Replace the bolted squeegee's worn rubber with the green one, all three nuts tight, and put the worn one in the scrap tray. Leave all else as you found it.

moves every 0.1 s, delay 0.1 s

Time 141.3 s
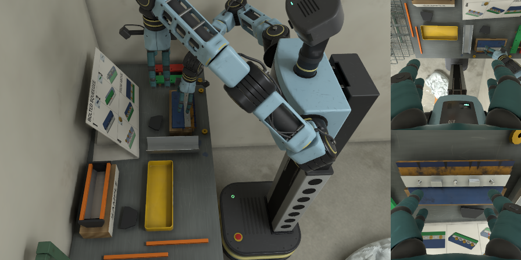C552 R485756489479598498506500400104t519440631i519560631m481559631r481440631e542682548 L474644418500600500494500600111t519566631i519434631m481434631r481566631e530626380

R501517499
R501517499501500500500
R501515500
R501512499
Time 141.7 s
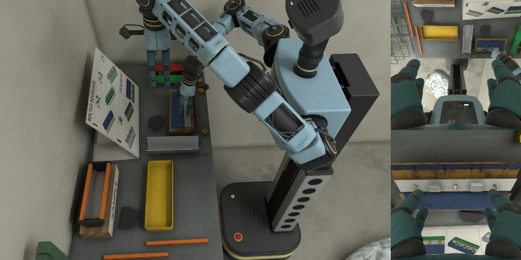C552 R484762489479598499506500400104t519440631i519560631m481559631r481440631e541684547 L474644418500600500494500600111t519566631i519434631m481434631r481566631e530626380

R501507499
hold
hold
hold
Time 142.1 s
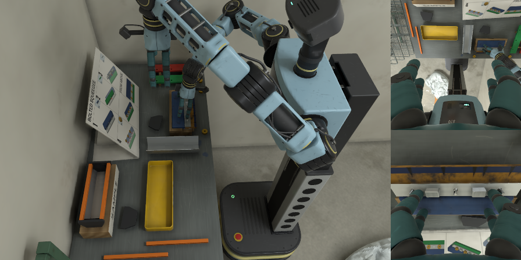C552 R484764489479598499506500400104t519440631i519560631m481559631r481440631e540685547 L474644418500600500494500600111t519566631i519434631m481434631r481566631e530626380

Rt500506500i500494500m500493500r500506500
Rt500512500i500488500m500487500r500512500
Rt500512500i500488500m500488500r500512500
Rt500501501i500497501m500497501r500502501
Rt500506502i500486503m500491502r500508502
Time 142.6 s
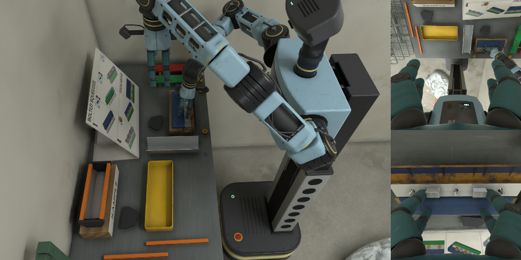C552 R484764489479598499506500400093t519446631i519555630m481548631r481451631e540685547 L474644418500600500494500600111t519566631i519434631m481434631r481566631e530626380

Rt500513502i500476502m500482501r500517501
Rt500516501i500473501m500479500r500521500
Rt500519500i500471499m500482498r500519498
Rt500520500i500470499m500488498r500512498
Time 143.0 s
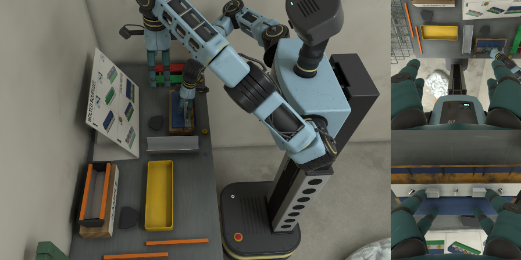C552 R484764489479598499506500400091t519446632i519554632m481532632r481466633e540685547 L474644418500600500494500600111t519566631i519434631m481434631r481566631e530626380

Rt500518500i500473500m500497499r500504499
Rt500513501i500479501m500506501r500494501
Rt500509501i500484501m500512501r500488501
Rt500507501i500487501m500514501r500486501
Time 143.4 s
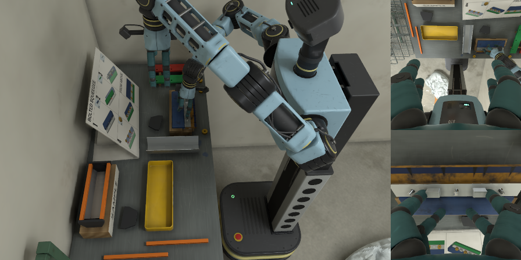C552 R484764489479598499506500400091t519447631i519554631m481528632r481471632e541685547 L474644418500600500494500600111t519566631i519434631m481434631r481566631e530626380

R501496499t500505501i500490501m500513500r500487500
R501491499i500491501m500509500r500490500
R501486499t500510501i500484501m500499500r500501500
R500483499t500516501i500475501m500487499r500513499
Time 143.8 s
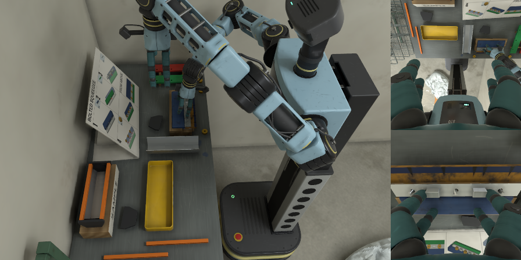C552 R484763489479598499506500400092t519446631i519555631m481542632r481457632e541685547 L474644418500600500494500600111t519566631i519434631m481434631r481566631e530626380

R497482499t500520500i500470499m500482498r500519498
R492482499m500485498
R491486498t500516501i500473501m500495500r500505500
R493490498t500511501i500479501m500506501r500494501
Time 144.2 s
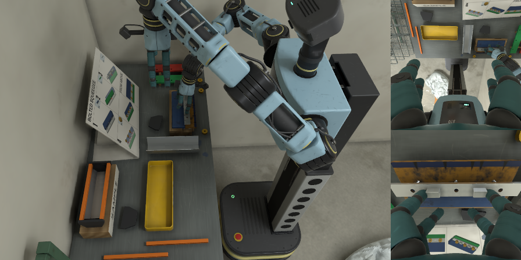C552 R483757489479598499506500400091t519448631i519555631m481526631r481473631e541683547 L474644418500600500494500600111t519566631i519434631m481434631r481566631e530626380

Rt500508501i500484501m500512501r500488501
Rt500507501i500487502m500514501r500486501
Rt500506501i500489501m500512500r500488500
Rt500505501i500491501m500509500r500491500
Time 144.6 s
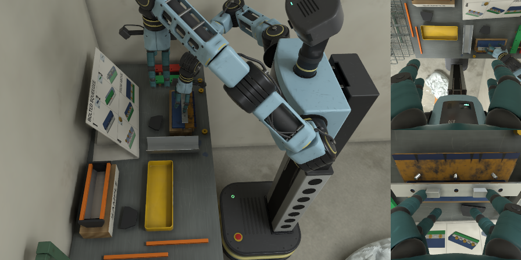C552 R481756489479598499506500400092t519447631i519555631m481537632r481462632e540683547 L474644418500600500494500600111t519566631i519434631m481434631r481566631e530626380

R499500499t500509501i500484501m500499500r500501500
R487500499t500516501i500474501m500487499r500513499
R474502499t500519501i500469500m500481498r500519498
R470505498t500519501
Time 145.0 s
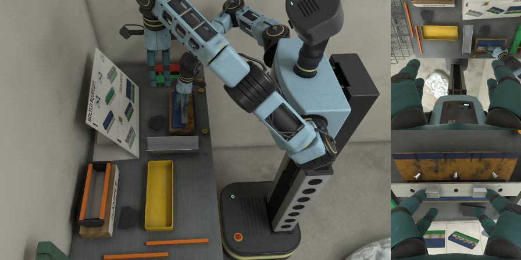C552 R479756489479598499506500400091t519447631i519554631m481535632r481464632e538684546 L474644418500600500494500600111t519566631i519434631m481434631r481566631e530626380

R475509498t500516501i500474501m500496500r500504500e483503489
R486514499t500512501i500480501m500507501r500493501
R494516499t500509501i500485501m500513501r500487501
R499512499t500507501i500488501m500514501r500486501
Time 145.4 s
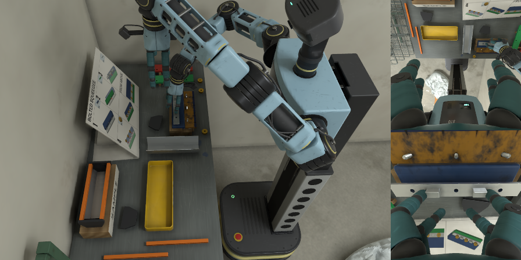C552 R471760489480598499506500400091t519447631i519554631m481529631r481470632e533685543 L474645418500600500494500600111t519566631i519434631m481434631r481566631e530626380

Rt500506501i500490501m500512500r500488500
Rt500505501i500491501m500508500r500491500
Rt500509501i500484502m500499500r500501500
Rt500515501i500475501m500488499r500512499
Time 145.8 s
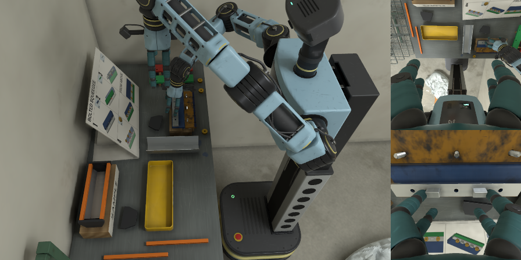C552 R471762489479598499506500400092t519446631i519555630m481542632r481456632e533686542 L474644418500600500494500600111t519566631i519434631m481434631r481566631e530626380

Rt500519501i500469500m500481499r500519499
Rt500509501i500485501m500494500r500506500
Rt500499500i500501500m500509500r500490500
Rt500497500i500503500m500516501r500484501
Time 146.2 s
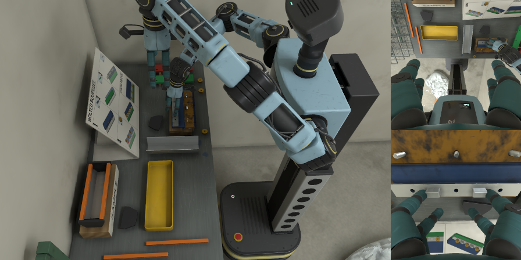C552 R471762489479598499506500400092t519447631i519555630m481530631r481469632e533686542 L474644418500600500494500600111t519566631i519434631m481434631r481566631e530626380

Rt500495500i500504500m500515500r500485500
Rt500491500i500509500m500521500r500482500
Rt500494500i500506500m500517499r500485499
R501500499t500499500i500501500m500513499r500489499
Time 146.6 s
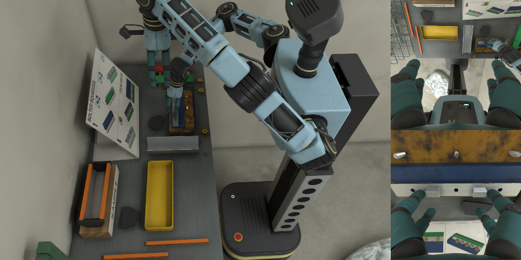C552 R471762489479598499506500400107t519439631i519562630m481551632r481449632e533686542 L474644418500600500494500600111t519566631i519434631m481434631r481566631e530626380

Rr500494499
R502494499
R502482499i500499501
R501472499
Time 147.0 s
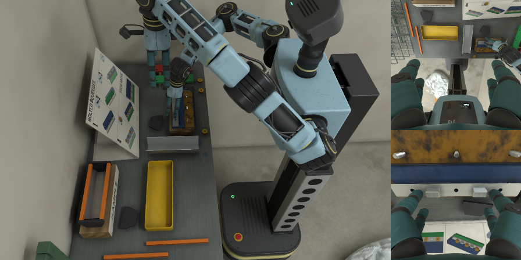C552 R471762489479598499506500400105t519440631i519561631m481560631r481441632e533685543 L474644418500600500494500600111t519566631i519434631m481434631r481566631e530626380

R501469500
R501475499i500499500
R501485499
hold
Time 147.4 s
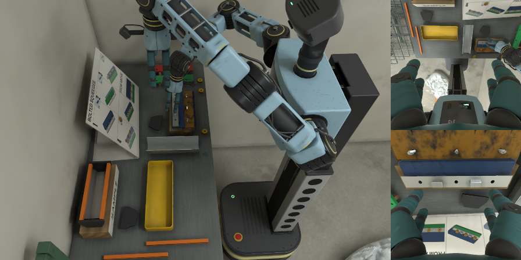C552 R471753489479598499506500400104t519440631i519560631m481560631r481441631e535683544 L474644418500600500494500600111t519566631i519434631m481434631r481566631e530626380

hold
hold
hold
hold
Re502508500
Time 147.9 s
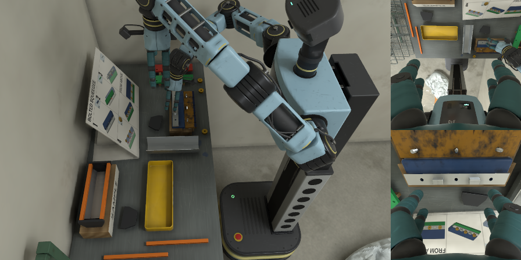C552 R471752489479598499506500400104t519440631i519560631m481560631r481441631e534683544 L474644418500600500494500600111t519566631i519434631m481434631r481566631e530626380

R501499499e504518499
Re506526498
Re508532497
Re509535495
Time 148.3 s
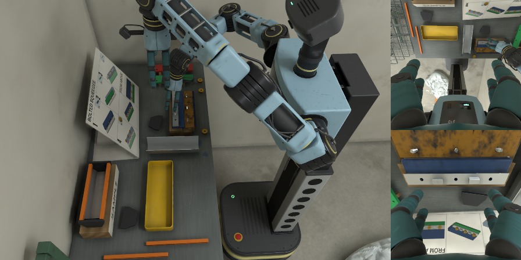C552 R471752488479598499506500400104t519440631i519560631m481560631r481441631e536689543 L474644418500600500494500600111t519566631i519434631m481434631r481566631e530626380

Re509537492
R501499499e510540489
Re510541486
Re510544481
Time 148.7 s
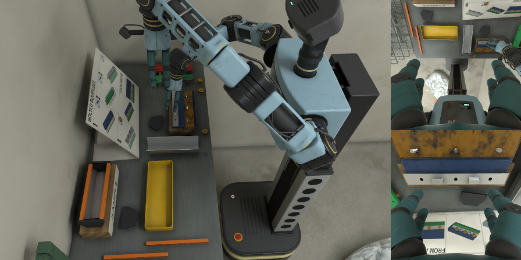C552 R471752488480598499506500400104t519440631i519560631m481560631r481441631e539702540 L474644418500600500494500600111t519566631i519434631m481434631r481566631e530626380

Re511546476
Re511548470
Re510542470
hold
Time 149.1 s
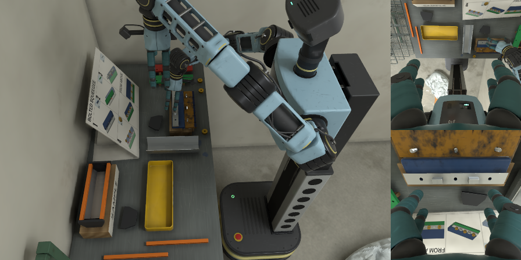C552 R471752489480598498506499400104t519440631i519560631m481560631r481440631e543717532 L474644418500600500494500600111t519566631i519434631m481434631r481566631e530626380

hold
hold
hold
R511498500494502499500t500505501i500497500m500497500r500503500
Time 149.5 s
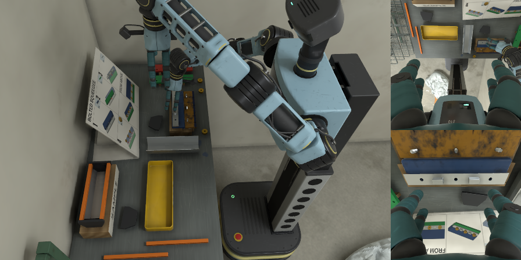C552 R471752489479598499505500400104t519440631i519560631m481560631r481440631e544719530 L474644418500600500494500600111t519566631i519434631m481434631r481566631e530626380

R522497501487504498500t500513501i500488500m500488500r500511500
R537496502479507497500t500513500i500488500e541504516
R546495503473510497500t500511500i500489500m500489500r500510500e556505516
R553495503469512497500t500511500i500489500m500489500r500510500e570507512
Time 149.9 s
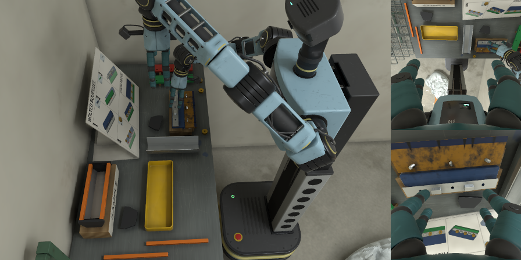C552 R480751489481596481499481402079t519453631i519548631m481549631r481451632e555721534 L474645418500600500494500600111t519566631i519434631m481434631r481566631e530626380

R555495503468513498500t500512500i500488500m500489500r500511500e579508503
R553496501467513499500t500511500i500489500m500489500r500510500e584512488
R548499500467514501500t500505500i500496500m500491500r500510500
R537505498467515503500t500503500i500495500m500495500r500504500
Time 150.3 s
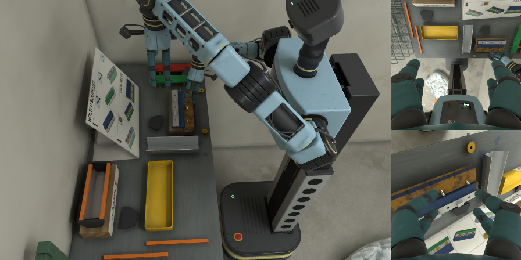C552 R497750489477584450485446417055t519466631i519537631m481537631r481462632e582724532 L474644418500600500494500600111t519566631i519434631m481434631r481566631e530626380

R527510496467516505500i500496500m500496500r500504500
R519514494468516507500t500504499i500495499m500496499r500504499
R516515494468516509500t500508498i500488498m500488498r500512498
R514515495469517511500t500499500i500499500m500499500r500501500
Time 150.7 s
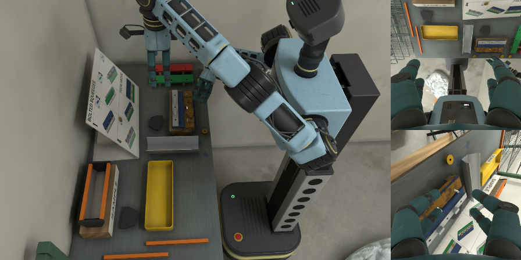C552 R504753487461558429478419446045t519470630i519531631m481531631r481468631e602728516 L474645418500600500494500600111t519566631i519434631m481434631r481566631e530626380

R513517496471516511500m500502500
R508527497479513509500t500496501
R502536498487508506500m500503500r500498500
R495535498494504503500
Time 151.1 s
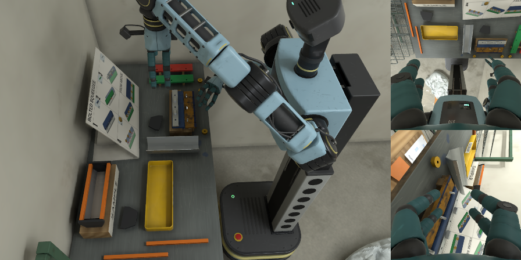C552 R507760486444533424481406473049t519467631i519532631m481532631r481467631e608730501 L475644417500600500494500600111t519566631i519434631m481434631r481566631e530626380

R491527499
R488514499e486509498
R487506499
R486501498
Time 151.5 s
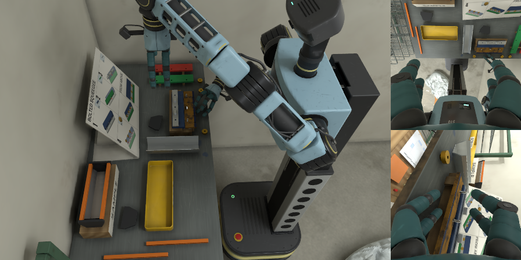C552 R503767486443530424482405476049t519467631i519532631m481533631r481467631e604733500 L474645418500600500494500600111t519566631i519434631m481434631r481566631e530626380

R486500498
R489499498
R494499499
hold
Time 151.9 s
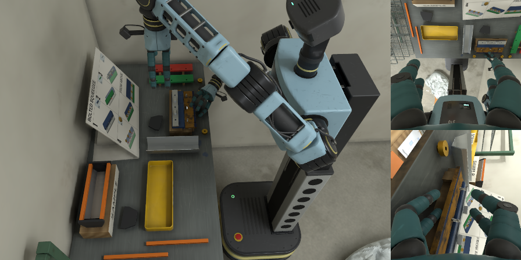C552 R499767486443531424482405475049t519467631i519532631m481533631r481467631e601734501 L474645418500600500494500600111t519566631i519434631m481434631r481566631e530626380

hold
hold
Rt500505500i500495500m500495500r500505500
hold
Rt500505500i500495500r500505500
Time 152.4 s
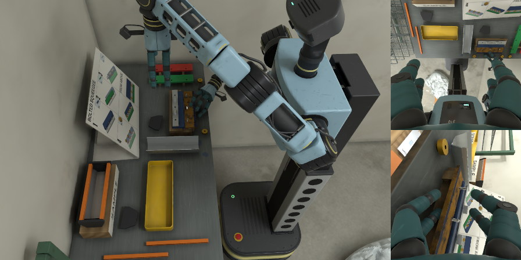C552 R499767486443531424482405475043t519471631i519530631m481530631r481470631e601734501 L474644418500600500494500600111t519566631i519434631m481434631r481566631e530626380

Rt500505500i500495500m500495500r500505500
Rt500505500i500495500m500495500r500505500
Rt500505500i500495500m500495500r500500499
Rt500505500i500495500m500495500r500499500
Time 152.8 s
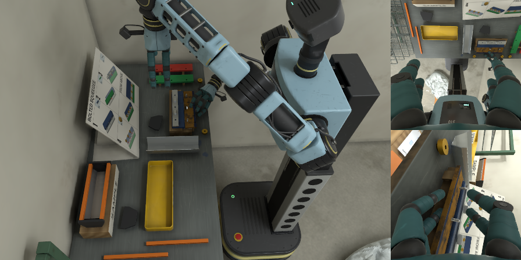C552 R499767486443531424481405475032t519476631i519524631m481524631r481473631e601734501 L474645418500600500494500600111t519566631i519434631m481434631r481566631e530626380

Rt500505500i500495500m500496500r500499500
Rt500505500i500495500m500496500
Rt500505500i500495500m500496500
Rt500505500i500495500m500496500
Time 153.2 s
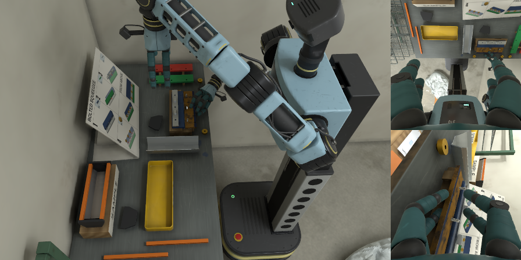C552 R499767486443531424482405475020t519483631i519519631m481520631r481471631e601734501 L474645418500600500494500600111t519566631i519434631m481434631r481566631e530626380

Rt500505500i500495500m500496500
Rt500505500i500495500m500496500
Rt500505500i500495500m500496500
Rt500505500i500495500m500496500
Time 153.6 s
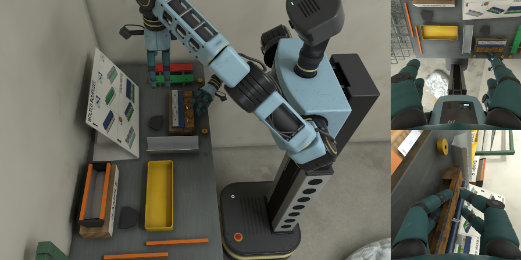C552 R499767486443531424482405475008t519489631i519513631m481515631r481471631e601734501 L474645418500600500494500600111t519566631i519434631m481434631r481566631e530626380

Rt500505500i500495500m500496500
Rt500505500i500495500m500496500
Rt500504500i500495500m500501500
Rt500503499i500496498m500497499r500505499
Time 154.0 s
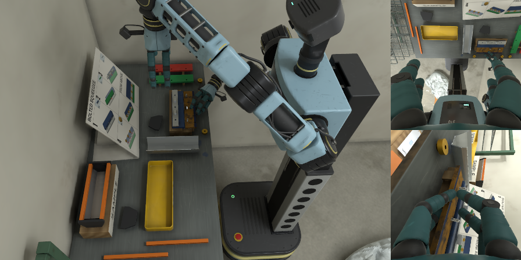C552 R499767486443531424482405475000t519494632i519508632m481511631r481471631e601734501 L474645418500600500494500600111t519566631i519434631m481434631r481566631e530626380

Rt500511494i500484492m500484493r500519495
Rt500519489i500472482m500471484r500532488
Rt500524484i500465474m500468478r500538481
Ri500465474m500475482r500531483
